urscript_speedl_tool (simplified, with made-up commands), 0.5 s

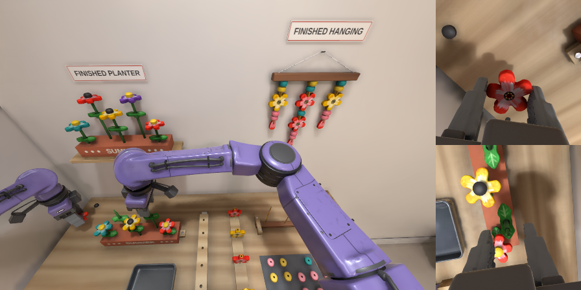R -233 448 257, -19 98 8, -4 -9 100, 36. L -540 563 279, 2 100 -2, 68 -3 -73, 48. Base. Camera 643, 0 60 80, 100 0 0

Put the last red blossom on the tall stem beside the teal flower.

right: speedl(in_tool([-0.189, -0.064, -0.053, -0.02, -0.33, -0.02]), a=5)
right: rq_move(71)
left: speedl(in_tool([0.046, 0.109, -0.202, -0.02, -0.04, 0.54]), a=5)
left: rq_move(152)
set_base([0.000, 0.000, 0.000])
